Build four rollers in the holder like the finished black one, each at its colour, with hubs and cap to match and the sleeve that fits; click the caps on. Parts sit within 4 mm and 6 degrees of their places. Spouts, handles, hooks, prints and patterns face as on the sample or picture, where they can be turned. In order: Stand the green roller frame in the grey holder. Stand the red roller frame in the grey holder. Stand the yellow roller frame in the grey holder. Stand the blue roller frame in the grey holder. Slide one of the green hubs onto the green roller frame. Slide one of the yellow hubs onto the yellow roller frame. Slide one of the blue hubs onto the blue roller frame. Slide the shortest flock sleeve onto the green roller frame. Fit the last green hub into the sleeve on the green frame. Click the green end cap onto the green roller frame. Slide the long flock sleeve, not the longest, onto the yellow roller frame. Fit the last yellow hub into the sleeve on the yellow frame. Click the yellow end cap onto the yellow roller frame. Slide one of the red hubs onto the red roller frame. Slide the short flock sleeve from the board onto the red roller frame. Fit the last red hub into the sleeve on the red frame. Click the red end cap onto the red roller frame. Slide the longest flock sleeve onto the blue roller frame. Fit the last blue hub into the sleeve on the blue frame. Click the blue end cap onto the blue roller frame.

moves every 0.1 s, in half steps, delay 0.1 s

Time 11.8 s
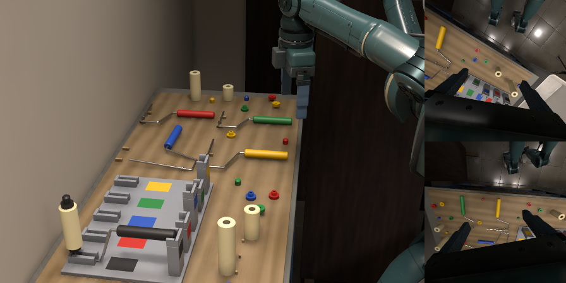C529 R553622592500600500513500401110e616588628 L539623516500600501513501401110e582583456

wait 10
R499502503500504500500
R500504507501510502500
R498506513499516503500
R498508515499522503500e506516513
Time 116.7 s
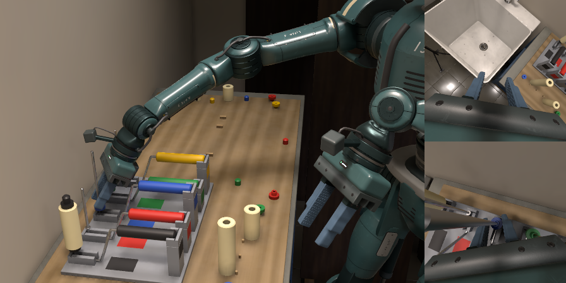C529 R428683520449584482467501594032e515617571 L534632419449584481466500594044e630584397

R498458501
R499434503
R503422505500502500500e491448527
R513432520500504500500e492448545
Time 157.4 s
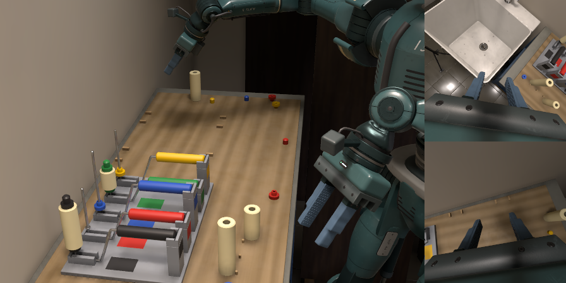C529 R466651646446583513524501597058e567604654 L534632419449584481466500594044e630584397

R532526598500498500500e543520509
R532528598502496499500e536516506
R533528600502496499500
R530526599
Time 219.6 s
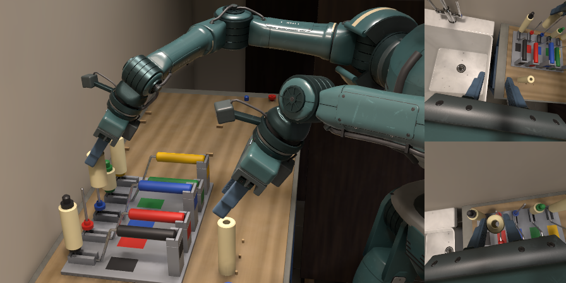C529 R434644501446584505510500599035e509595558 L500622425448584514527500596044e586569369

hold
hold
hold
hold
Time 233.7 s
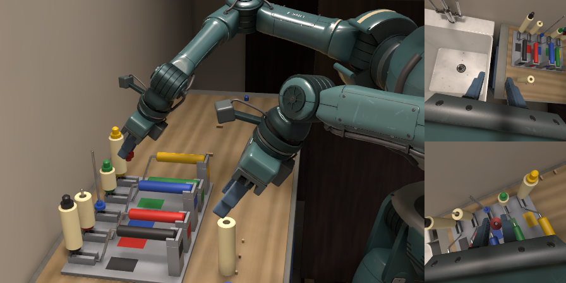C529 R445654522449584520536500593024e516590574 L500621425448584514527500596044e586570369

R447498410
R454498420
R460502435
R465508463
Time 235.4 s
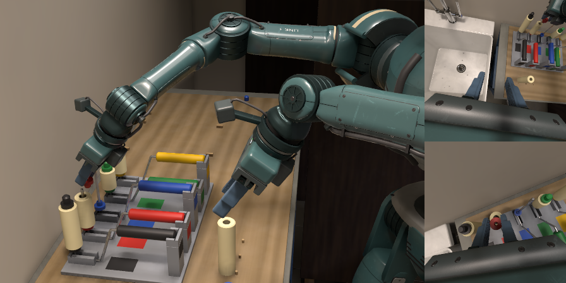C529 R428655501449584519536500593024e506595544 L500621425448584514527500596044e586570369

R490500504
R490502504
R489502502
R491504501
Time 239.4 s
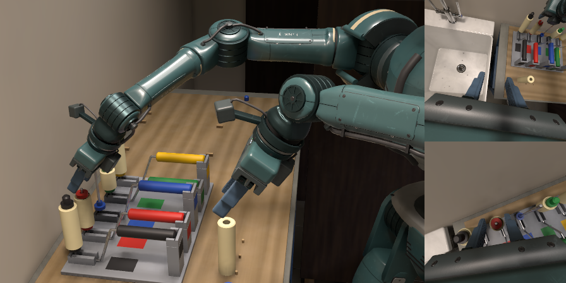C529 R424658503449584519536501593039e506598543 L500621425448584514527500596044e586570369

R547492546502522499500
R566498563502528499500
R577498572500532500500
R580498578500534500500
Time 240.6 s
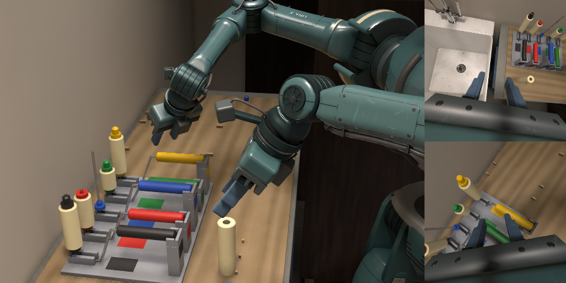C529 R470655544470584546585501553039e521592583 L500621425448584515527500596044e586570369

R584514575501534497500e550514559
R583518574500534500500e556514557
R580520573500534500500
R582522572501534497500
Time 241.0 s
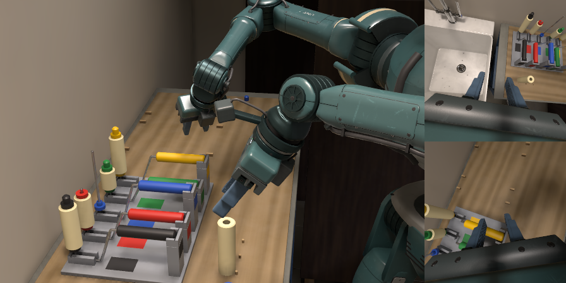C529 R488659560483584551595501531039e532595595 L500621425448584514527500596044e586570369

R582524572501534497500
R581530570502532499500
R579532569502532499500
R579534569500532500500
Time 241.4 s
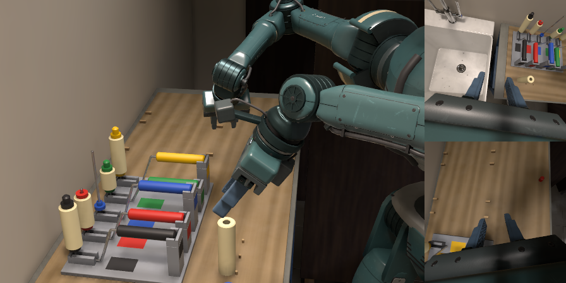C529 R505664575496584554600500507039e547602606 L500621425448584514527500596044e586570369

R578534567500532500500
R578534567502532499500
R577536565502532499500e584500519
R577536565500532500500e586490513
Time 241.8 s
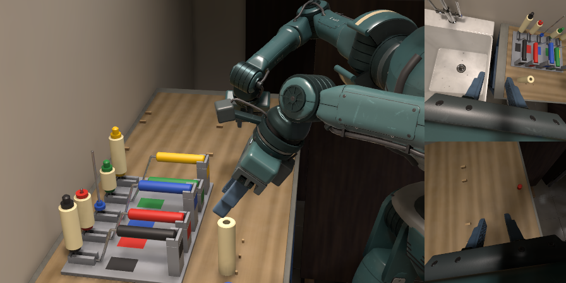C529 R523672589510584553598500483039e567608613 L501621425448584515527500596044e586570369

R577534568500532500500
R575534565500530500500
R572532559500528500500
R557526547500522500500
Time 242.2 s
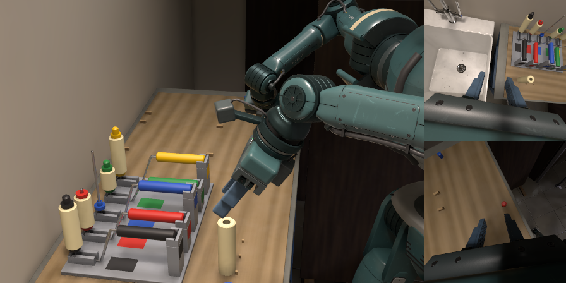C529 R539679604522584550592500460039e585606615 L501621425448584514527500596044e586570369

R539518533500516500500e539504495
R519510516
hold
hold
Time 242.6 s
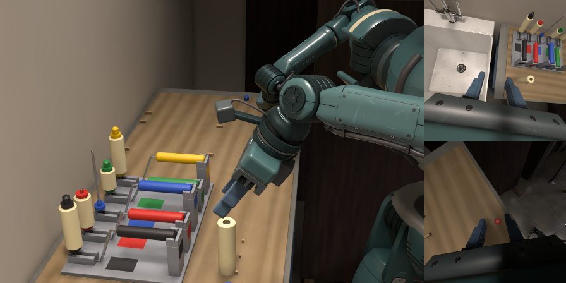C529 R549684611528584546586500449039e595606614 L501621425448584514527500596044e586570369

hold
hold
R501514502
R503530505
R504540507
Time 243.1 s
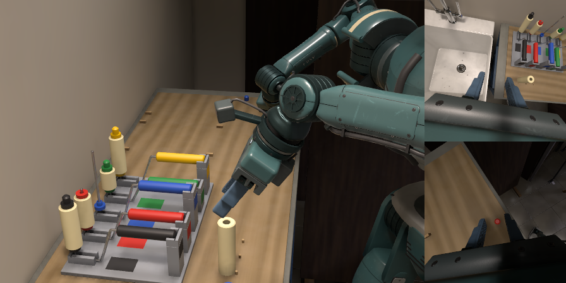C529 R549685611528584546586500449039e594606614 L501621425448584514527500596044e586570369

R503540505
R502536503500502500500
R501528502
R500514500
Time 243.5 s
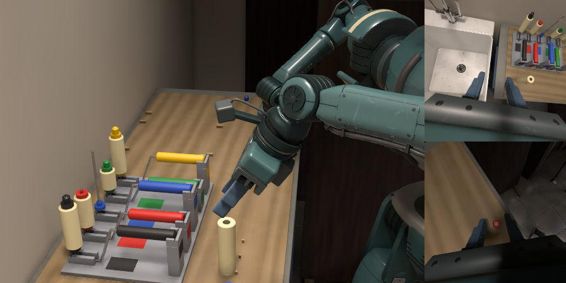C529 R550693612528584546586500449039e590606615 L500621425448584514527500596044e586570369

hold
R499500498
R499500498500500500461
hold
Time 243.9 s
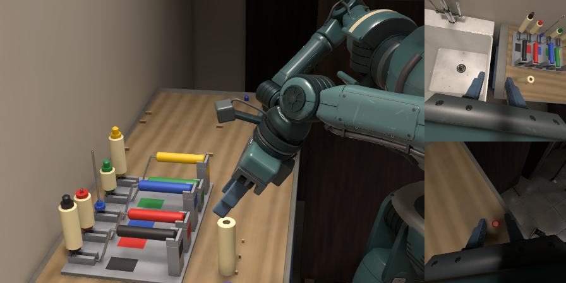C529 R550695612528584546586500448039e589606615 L501621425448584514527500596044e586570369

hold
hold
hold
hold
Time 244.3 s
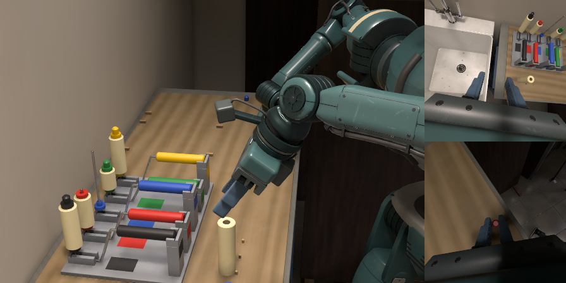C529 R549695612528584546586500448015e589606615 L500621425448584514527500596044e586570369

R500490500
R500474500e521498499
R497466495500498500500e518498498
R487466487500494500500e506502499
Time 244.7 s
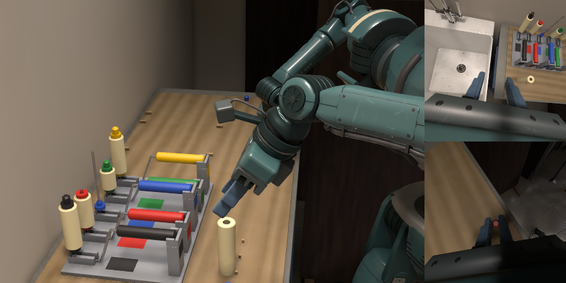C529 R549691612528584546586500448015e590606615 L500621425448584514527500596044e586570369

R468466470502488499500e478502502
R446466451500482500500e447504502
R433464436500478500500e428506502
R427460430500476500500
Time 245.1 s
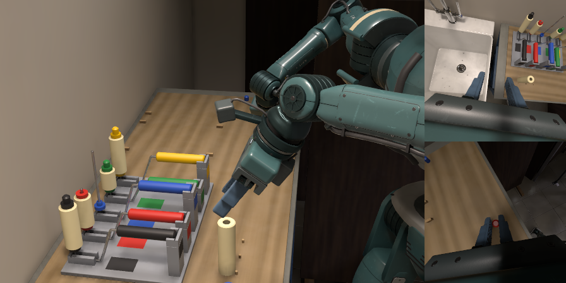C529 R541684604523584549591500458015e587606615 L500621425448584514527500596044e586570369

R426460428500476500500
R426462428500476500500
R426460428500474500500
R426460428500474500500
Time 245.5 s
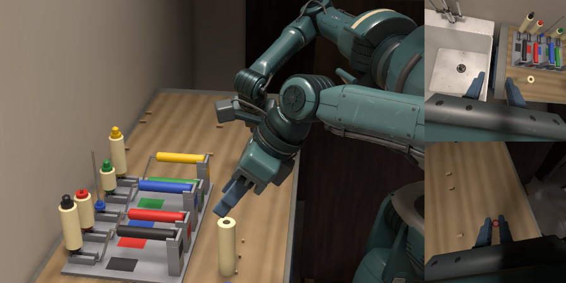C529 R525675589514584553597500475015e567606613 L500621425448584514527500596044e586570369

R426462428500474500500
R426464428498474501500
R425464427498474501500
R425468427500474500500e418476447
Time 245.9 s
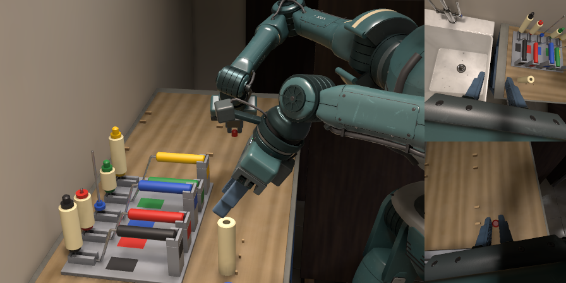C529 R508667573503584554600500495015e547603606 L500621425448584514527500596044e586570369

R424472425500474500500e421472440
R423474423500474500500
R421476424500474500500
R421478424498474501500
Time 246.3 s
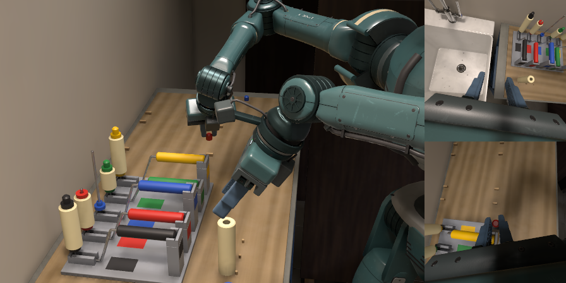C529 R491660557493584554599500514015e530598594 L500621425448584514527500596044e586570369

R421484421498472501500
R421486421498472501500
R421488421500472500500e456486428
R420492420500472500500e460486424
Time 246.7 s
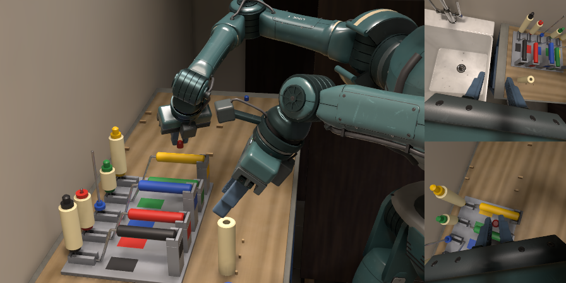C529 R474656540482584551594500534015e518595579 L500621425448584514527500596044e586570369

R420496420499472503500e466494425
R421496421499472503500e470500424
R420496422500472500500e475502424
R419498421500472500500e479504419
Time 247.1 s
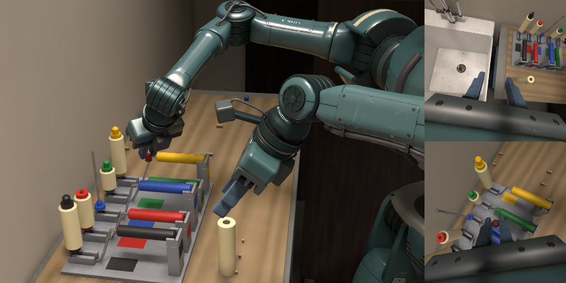C529 R457655523472584547585500552015e510593563 L500621425448584514527500596044e586570369

R420500420498472501500
R420500420499472503500
R425498427499474503500
R436500438500478500500
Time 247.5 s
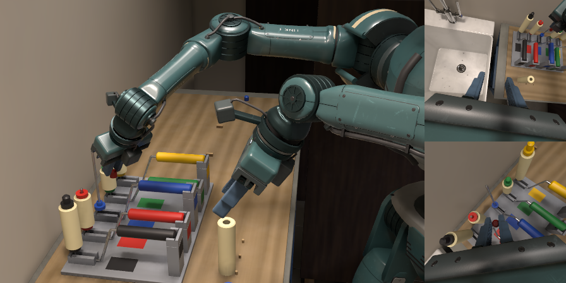C529 R439655506463584540573500568015e506595544 L500621425448584514527500596044e586570369

R450504460500484500500
R463514485499490503500
R475516501
hold
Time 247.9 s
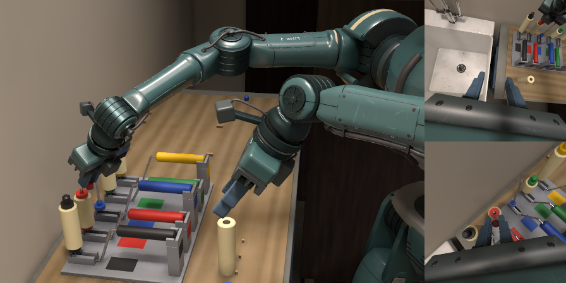C529 R430656499459584536566500575015e506599531 L500621425448584514527500596044e586570369

R498502501500500500500
hold
hold
R498500504
R494500506
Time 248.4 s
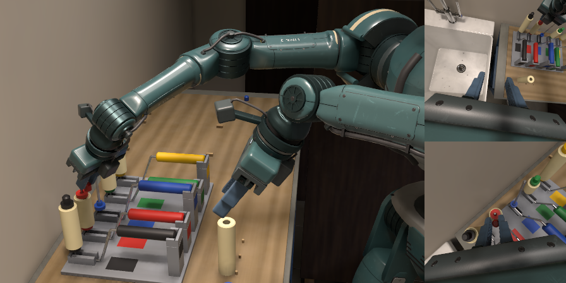C529 R429657499459584536565500576015e506600530 L500621425448584514527500596044e586570369

R493500507
R493500507
R493500507
R491500508
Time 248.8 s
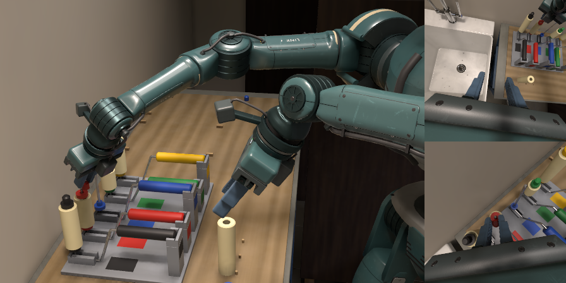C529 R427657501459584536566500575015e506600530 L500621425448584514527500596044e586570369

R490500506
R491500505
R493502507
R493504507
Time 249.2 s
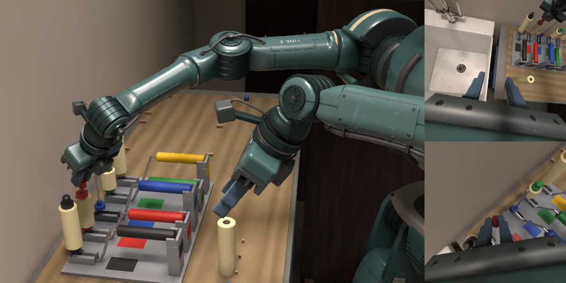C529 R425657502459584536566500576015e506601529 L500621425448584514527500596044e586570369

R494506506
R497508502
R498510501
R500510500
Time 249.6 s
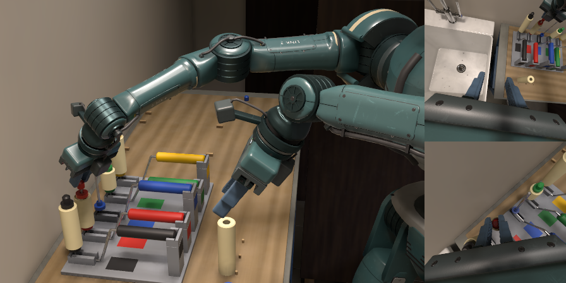C529 R424658503459584536566500575015e506602529 L500621425448584514527500596044e586570369

R500510500
R500510500
R501512502
R501512502
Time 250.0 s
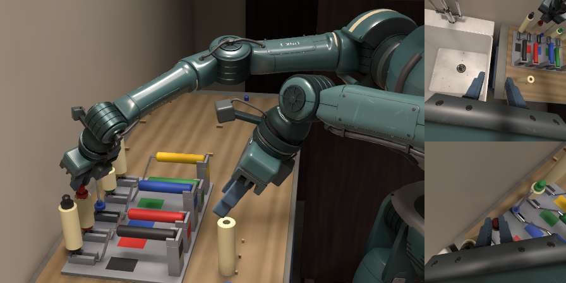C529 R424660503459584536566500576015e506603528 L500621425448584514527500596044e586570369

R500512500
R500518500
R500522500
R501526502
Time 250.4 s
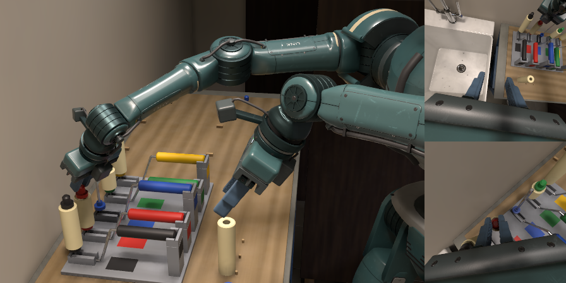C529 R424661503458583536566501575015e506603528 L501621425447584514527500596044e586570369

R501530502
R501534502
R501532502
R501528502
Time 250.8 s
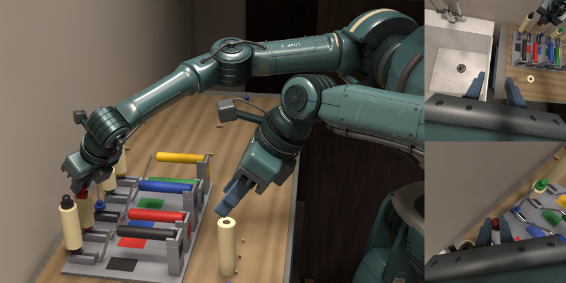C529 R424662503457583536566501575016e506604528 L501621425447584514527500596044e586570369

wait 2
R501520502
R501512502
R500506500
R500502500
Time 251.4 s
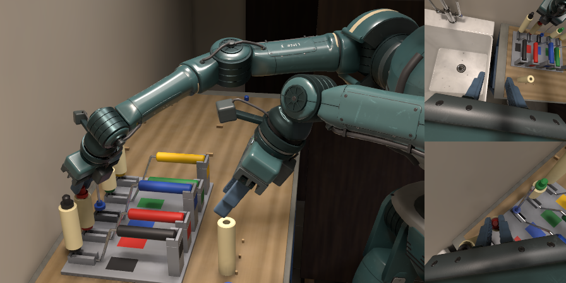C529 R424662503458583536566501575015e506604528 L501621425448584514527500596044e586570369

R500500500
R500500500499500498515
hold
hold
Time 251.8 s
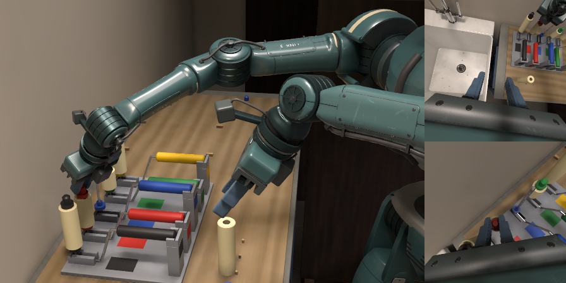C529 R424662503458584536566500576021e506604528 L500621425448584514527500596044e586570369

hold
R500496500
R500482500
R503468501500500500528
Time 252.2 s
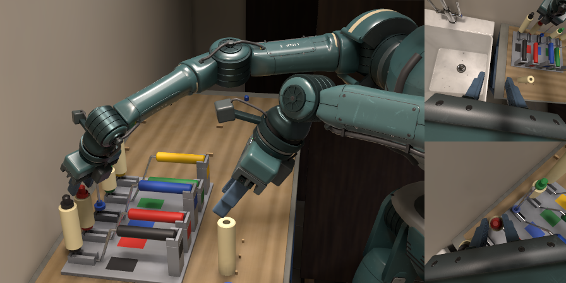C529 R424662503459584535566500576030e506604528 L500621425448584514527500596044e586570369

R511468498500498500500
R521476492500496500500
R544490485500492500500
R568498477500486500500
